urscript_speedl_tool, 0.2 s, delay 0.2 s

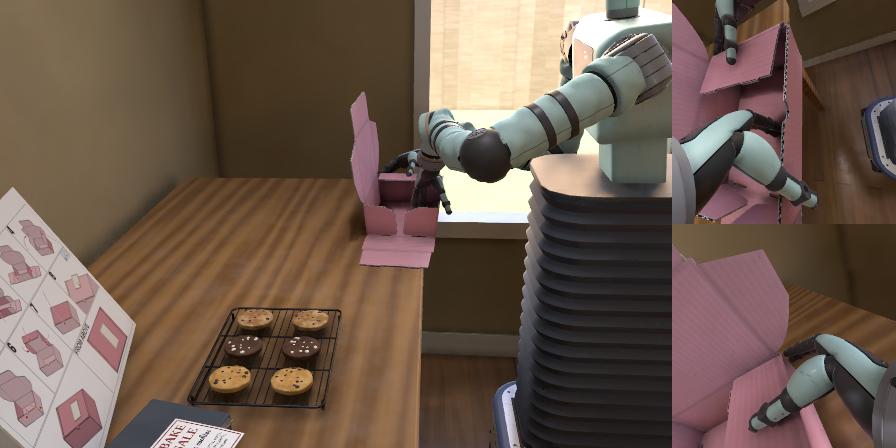R 125 505 1598, -54 32 -78, -73 28 62, 81, tips 13 -10 103, 18 88 105, 3 89 106. L 203 544 1432, 21 92 -33, 50 -40 -77, 81, tips 13 11 103, 18 -89 104, 4 -90 105. Base. Camera 1378, -1 37 93, 100 3 0

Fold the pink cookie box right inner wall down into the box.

speedl(in_tool([0.018, -0.029, -0.045, -0.57, -0.18, -0.48]), a=5) # right
rq_move(77) # right
set_thumb([0.004, 0.039, -0.003]) # right
set_index([0.000, -0.015, 0.002]) # right
set_middle([0.000, -0.042, 0.001]) # right
speedl(in_tool([0.000, 0.000, 0.000, 0.00, 0.00, 0.00]), a=5) # left
rq_move(1) # left
set_thumb([0.000, 0.000, 0.000]) # left
set_index([0.000, 0.000, 0.000]) # left
set_middle([0.000, 0.000, 0.000]) # left
set_base([0.000, 0.000, 0.00])
